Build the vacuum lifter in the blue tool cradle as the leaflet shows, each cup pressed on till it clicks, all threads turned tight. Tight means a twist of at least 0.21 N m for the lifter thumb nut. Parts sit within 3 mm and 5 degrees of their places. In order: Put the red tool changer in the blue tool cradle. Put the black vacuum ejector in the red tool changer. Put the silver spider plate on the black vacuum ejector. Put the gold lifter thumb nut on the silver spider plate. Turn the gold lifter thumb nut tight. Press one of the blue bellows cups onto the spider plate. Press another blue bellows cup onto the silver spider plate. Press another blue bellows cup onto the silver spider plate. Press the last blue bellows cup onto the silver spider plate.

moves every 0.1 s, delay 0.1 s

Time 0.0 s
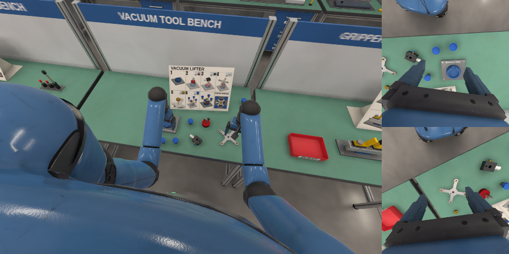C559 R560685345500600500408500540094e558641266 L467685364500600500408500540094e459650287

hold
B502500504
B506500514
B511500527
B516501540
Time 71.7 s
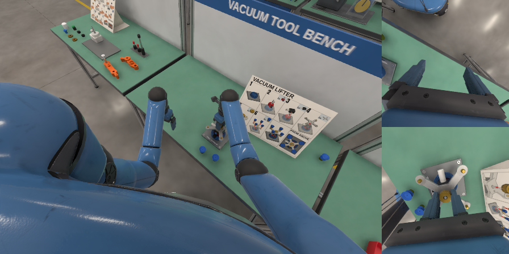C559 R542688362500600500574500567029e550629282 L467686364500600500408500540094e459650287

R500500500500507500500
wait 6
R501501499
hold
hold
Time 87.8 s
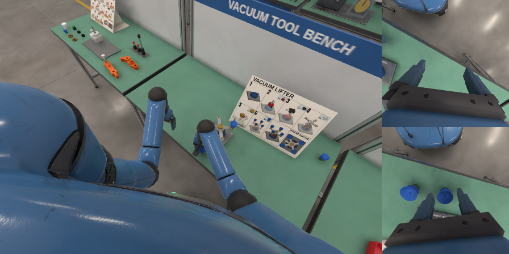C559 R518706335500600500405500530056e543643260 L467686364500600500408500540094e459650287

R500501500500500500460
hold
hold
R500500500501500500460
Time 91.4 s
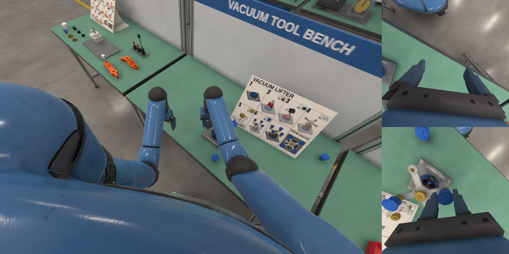C559 R525683362500600500400500496036e542627284 L467686364500600500408500540094e459650287

R502508499
R503510499
R504511499
hold
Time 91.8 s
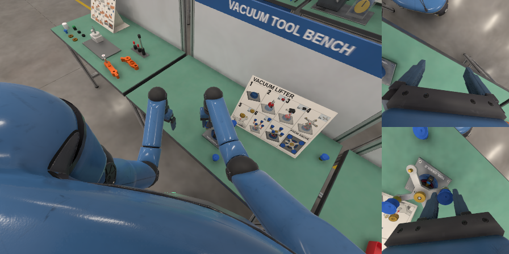C559 R525684363500600501400500496036e543627285 L467686364500600500408500540094e460650288

R506510498499500499500
R505510498
R504506498
R503502498
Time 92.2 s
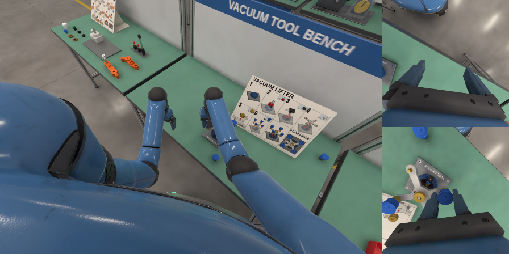C559 R525684363499600501400499496036e543627285 L467686364500600500408500540094e460650288

R502498499
R501495499
R501494499
hold
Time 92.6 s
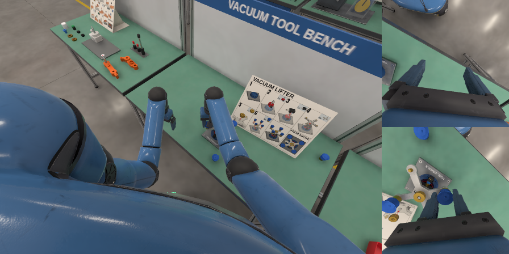C559 R525684361499600500400499496036e543627283 L467686363500600500408500540094e459650287

hold
hold
hold
hold
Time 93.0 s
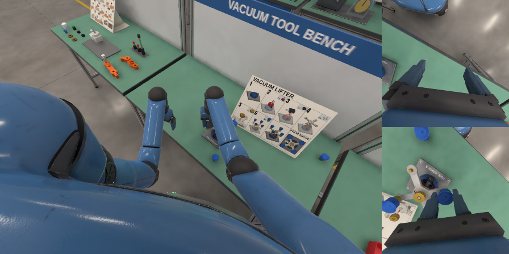C559 R525683362499600500400499496036e543627283 L467686364500600500408500540094e459650287

R500500499500500499517
R500502499
hold
hold
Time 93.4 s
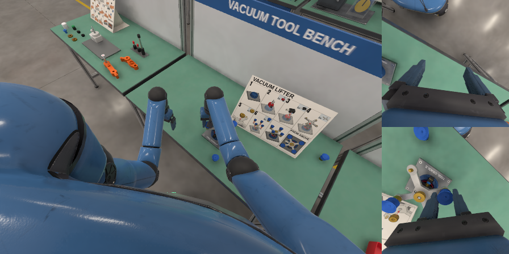C559 R525684362499600500400499496036e543627283 L467686363500600500408500540094e459650287

hold
hold
hold
hold
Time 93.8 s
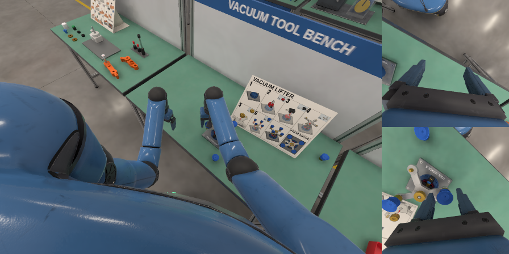C559 R525684362500600500400500496053e542627284 L467686364500600500408500540094e459650287

R500493500
R503485499
R516480496502503500500
R531479492503506500503
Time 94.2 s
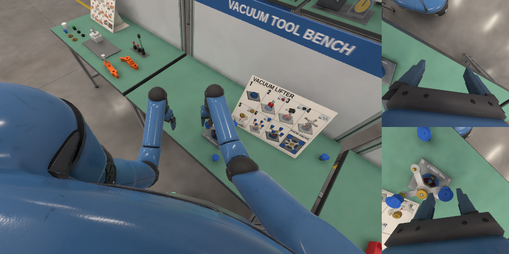C559 R527679361500600500400500496053e543627284 L467686364500600500408500540094e460650287

R543485488504508500500
R549492486505509500500
R550497484504509499500
R550499484504508499500
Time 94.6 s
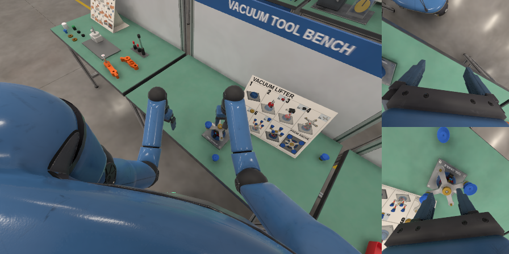C559 R545673356500600508400499509056e550635276 L467686364500600500408500540094e459650288

R550500483505508499500
R549501483505508499500
R549502482504508498500
R549503482504507498500
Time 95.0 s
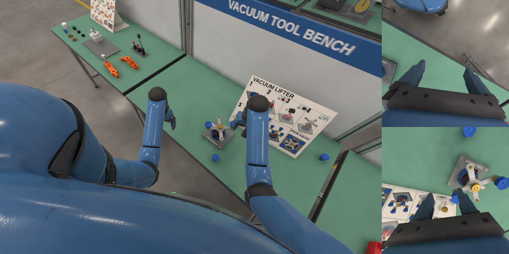C559 R567673349503599515402499521056e559641266 L467686364500600500408500540094e460650287

R549504482504507499500
R549505482504507499500
R548506481504507498500
R548506481504507498500
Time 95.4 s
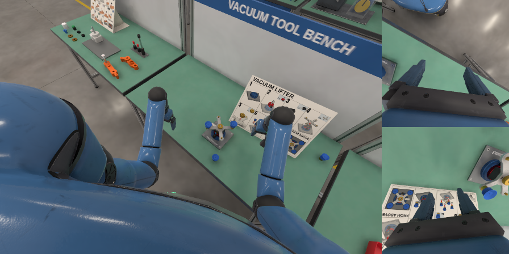C559 R589676341506598520405499531056e565645257 L467686364500600500408500540094e459650287

R549506482504507498500
R549508483504507498500
R549508484504507497500
R549509484504507497500
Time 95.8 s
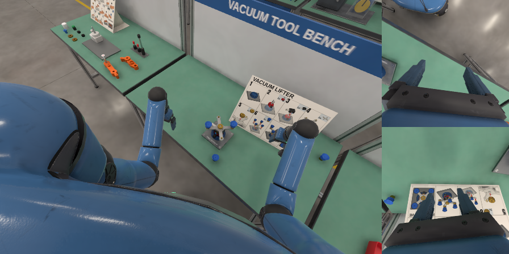C559 R611679333511596526409499541056e570647250 L467686364500600500408500540094e459650288

R549510485504507497500
R549511486504507497500
R549512488504507497500
R550512490504508497500
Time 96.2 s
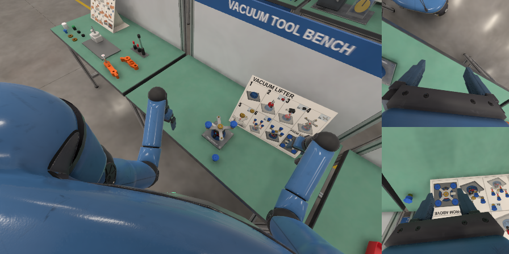C559 R633684326518594530414500550056e574647247 L467686364500600500408500540094e459650288

R551513493504508497500
R551513496504508497500
R550514498504509497500
R550515501504509496500
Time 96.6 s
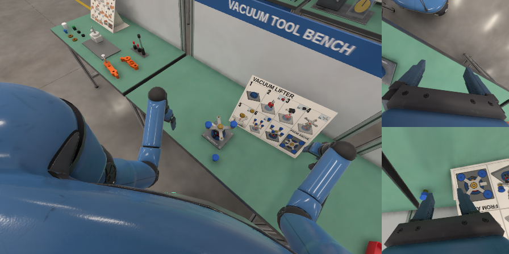C559 R655690323525591533421500561056e582645248 L467686364500600500408500540094e459650287

R550515503504509496500
R547514505503509497500
R537511505503507497500
R527508505502505497500
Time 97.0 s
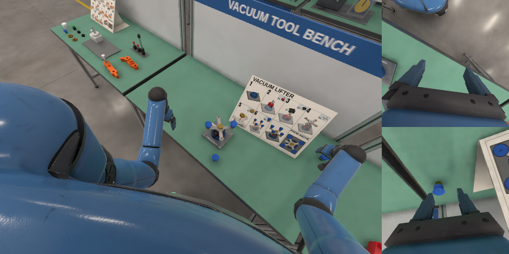C559 R676697324533588534429500571056e594638253 L467686364500600500408500540094e459650287

R516505504501504498500
R508501502
R503500501
hold
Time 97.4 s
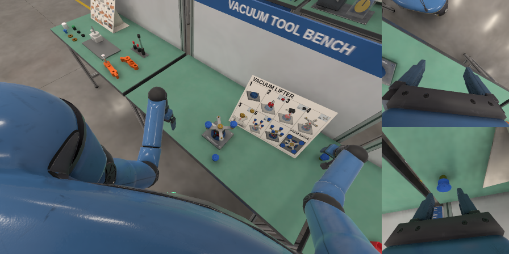C559 R683699325537587533432500574056e600634256 L467686364500600500408500540094e459650287

hold
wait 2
R500501500
R500504500
R501509500
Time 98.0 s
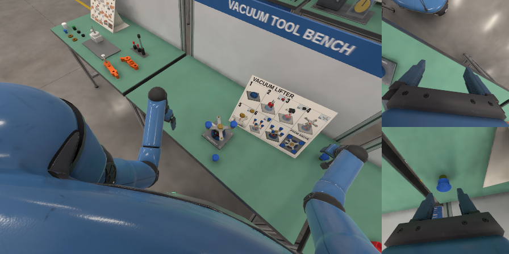C559 R683699325537587533432500574056e600633257 L467686364500600500408500540094e459650287

R501514500
R500513499
R500510499
R500506500
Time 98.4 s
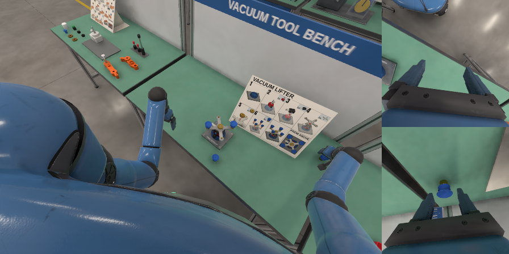C559 R683704325537587533432500574056e601632258 L467686364500600500408500540094e459650287

R500502500500500500460
R499501500500500500460
R500501500500500500460
hold
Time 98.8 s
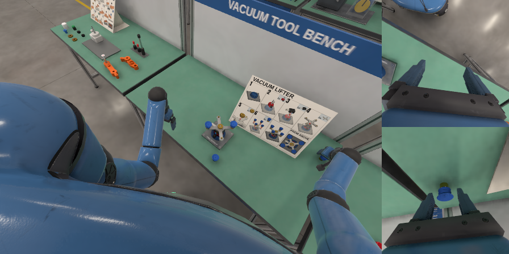C559 R683706325537587533432500574056e602631258 L467686364500600500408500540094e459650287

R500500500500500500460
R499500499500500500463
hold
R500500500
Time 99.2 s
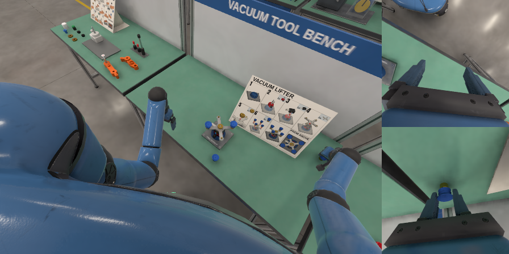C559 R683706325537587533432500574036e602631258 L467686364500600500408500540094e459650287

hold
hold
R499493500
R496486499500499500500
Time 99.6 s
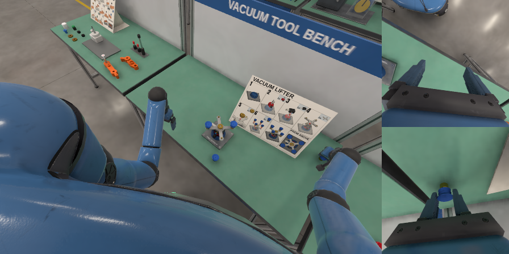C559 R683706325537587533432500574036e602631258 L467686364500600500408500540094e459650288

R481482496500496500500
R465480493500493500500
R455480494500491501500
R450481498500490501500
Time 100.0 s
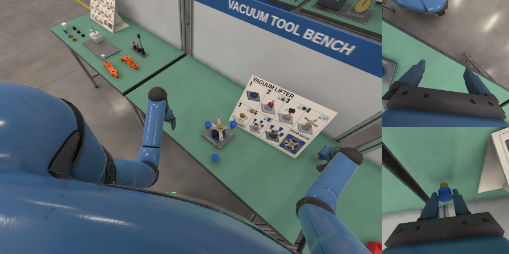C559 R675699323535587535428500570036e593639252 L467686364500600500408500540094e459650287

R449483503500490500500
R450484509499490500500
R450485513499490501500
R450486517500490501500
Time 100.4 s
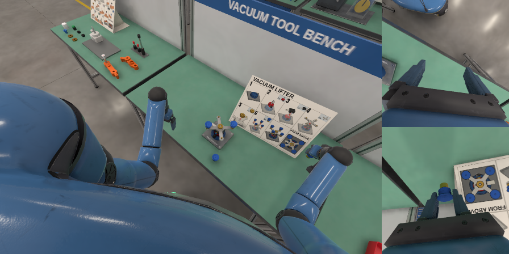C559 R653691325529587539419501558036e580646245 L467686364500600500408500540094e460650288

R451487520501491500500
R452488523501491500500
R454490526501491500500
R455491529501492500500
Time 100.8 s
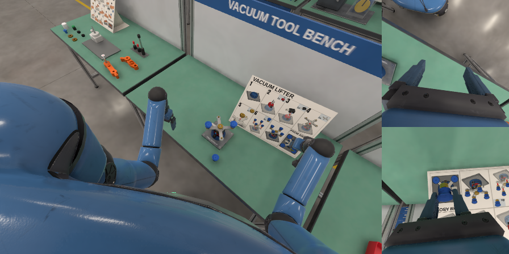C559 R632685333523587543411501546036e572649244 L467686364500600500408500540094e459650288

R456492531501493500500
R457492532501493500500
R458493532501493501500
R458494532501493501500
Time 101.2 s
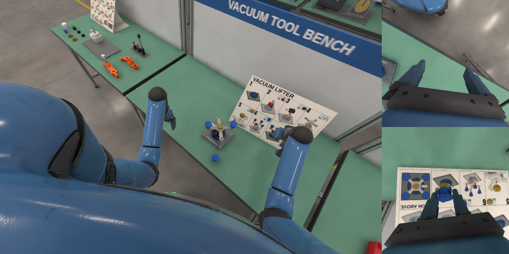C559 R612682346519586547407501536036e568648248 L467686364500600500408500540094e459650287

R459495533501493500500
R458496533501493500500
R457496532501493500500
R457496530501493500500
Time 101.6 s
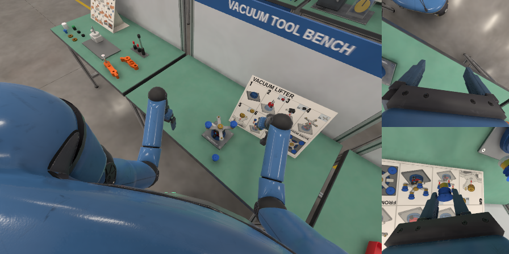C559 R594680361514586549404500526036e565645257 L467686364500600500408500540094e459650287

R455497528500492500500
R453498525500492500500
R452498521500492500500
R450498517500491501500
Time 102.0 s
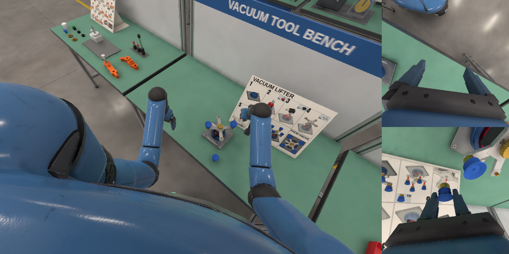C559 R574679374508586551401501515036e561641266 L467686364500600500408500540094e459650287

R449498512500491501500
R450499508499491500500
R459499505499493500500
R470499502499494500500
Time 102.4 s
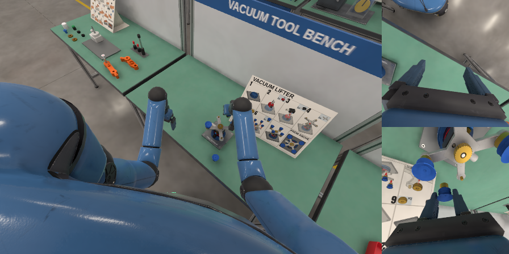C559 R552678380501586550400501502036e554638271 L467686364500600500408500540094e459650287

R481499501500496501500
R490499500500498501500
hold
hold
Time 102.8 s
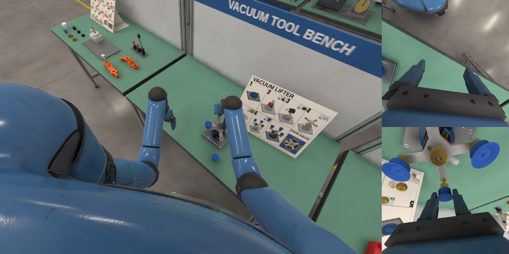C559 R542678381498587550400500496036e551637272 L467686364500600500408500540094e460650287

hold
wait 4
R500501500
R499503500
R499505500
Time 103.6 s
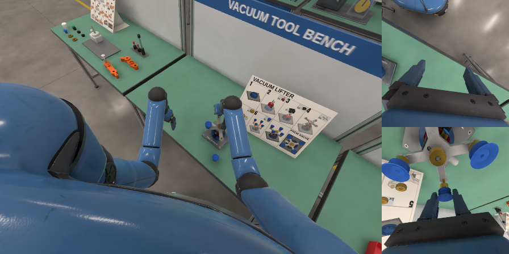C559 R542678381498587550400500496036e551637272 L467686364500600500408500540094e459650287

R500505499
R500505499
R500505500
R500505500
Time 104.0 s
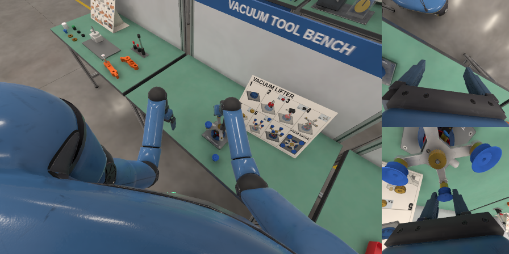C559 R542681381498587550400500496036e551637272 L467686364500600500408500540094e459650287

R500505500
R500506499
R500506498
R500508497
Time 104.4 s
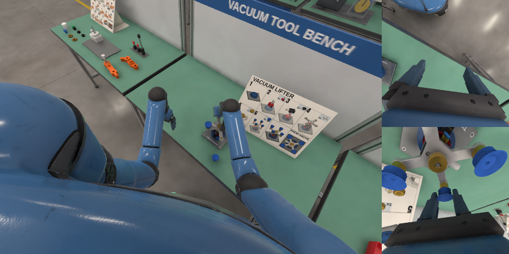C559 R542683381498587550400500496036e551637272 L467686364500600500408500540094e459650287

R500510497
R500511496
hold
R500511495
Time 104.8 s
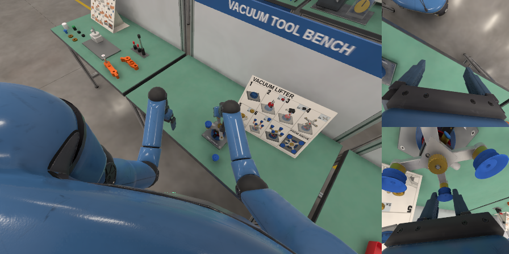C559 R542683381498585552400500496036e551638272 L467686364500600500408500540094e460650288

R500510496
R500507497
R500503497
R500499498
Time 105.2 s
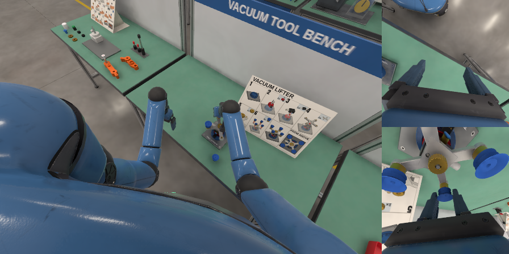C559 R542683381498586551400500496036e551638272 L467686364500600500408500540094e460650288

R500496499
R500495500
R500495500
hold
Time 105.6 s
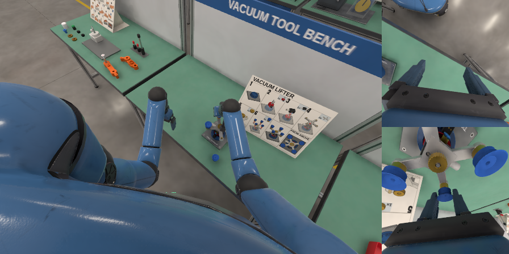C559 R542683380498587550400500496036e551637271 L467686363500600500408500540094e459650287

hold
hold
R500500501500500500517
R500502501
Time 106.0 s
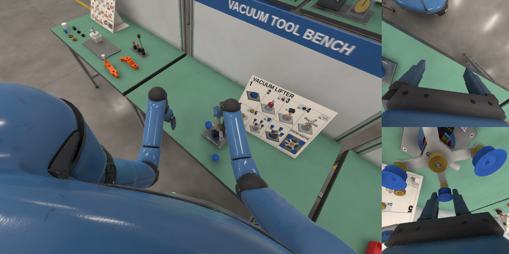C559 R542683380498587549400500496036e551637272 L467686364500600500408500540094e459650287

hold
hold
hold
hold
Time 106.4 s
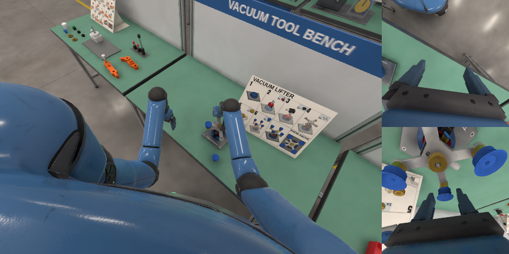C559 R542683381498587550400500496053e551637272 L467686364500600500408500540094e459650287

hold
R500493499
R500486496
R500484479495498499500
R500487461489496499503
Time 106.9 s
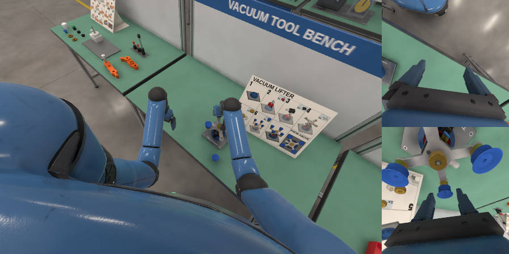C559 R542680380498587550400500496053e551638272 L467686364500600500408500540094e459650287

R500493449486496499500
R499500445485496499500
R495508444486496499500
R493515446487496498500
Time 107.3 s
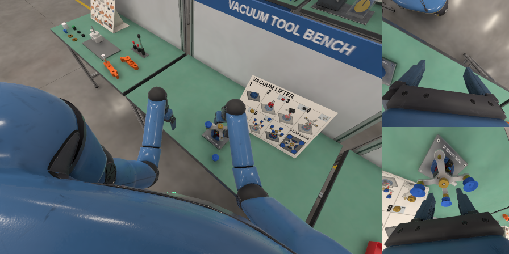C559 R542677360497594533401500490053e552642264 L467686364500600500408500540094e459650288

R492521449487496498500
R490527452487497498500
R490532457488497498500
R491535463490496498500
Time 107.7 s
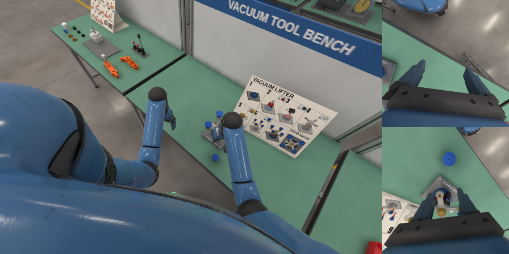C559 R538685338498599515401500485056e551647253 L467686364500600500408500540094e459650288

R493531473492496499500
R495524482494497499500
R498515490496498499500
R499507495497499500500
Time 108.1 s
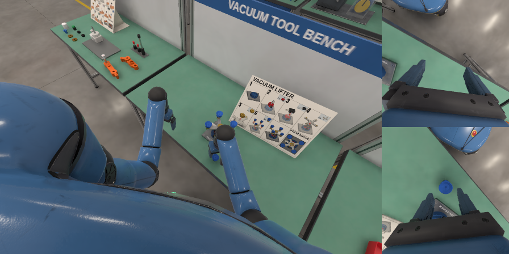C559 R535699325500600502402500479056e551649246 L467686364500600500408500540094e459650288

R499502498
hold
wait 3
R500503500
R500507500
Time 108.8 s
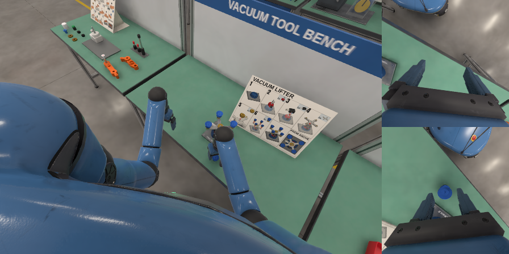C559 R535700324500600500402500478056e551649246 L467686364500600500408500540094e459650287

R501511500
R500513500
R500510500
R500505500500500500460
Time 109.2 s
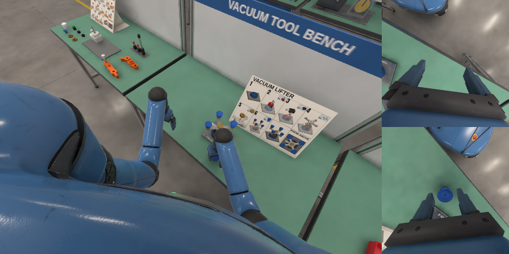C559 R535705324500600500402500478056e551649246 L467686364500600500408500540094e459650287

R500502500500500500460
R500501500500500500460
hold
R500500499501500500460
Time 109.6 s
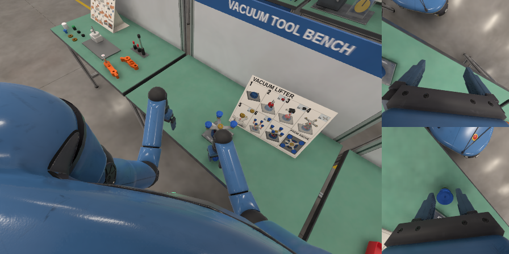C559 R535707324500600499402500478044e551649246 L467686364500600500408500540094e459650287

R500500499501500500490
R500500500500500500490
R500500500499500500490
hold
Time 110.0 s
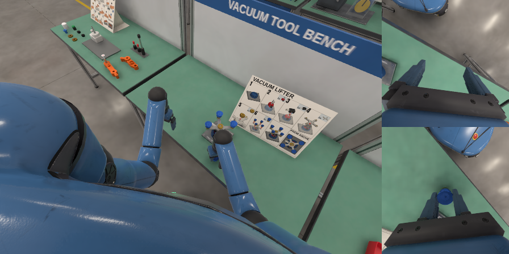C559 R535707324500600500402500478036e551649246 L467686364500600500408500540094e459650288

hold
hold
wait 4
R500493500
R500485501
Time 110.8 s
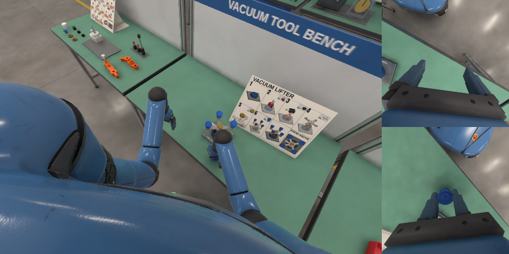C559 R535707324500600500402500478036e551649246 L467686364500600500408500540094e459650287

R502474508501500500500
R505464515
R506460520501500500500
R507460523
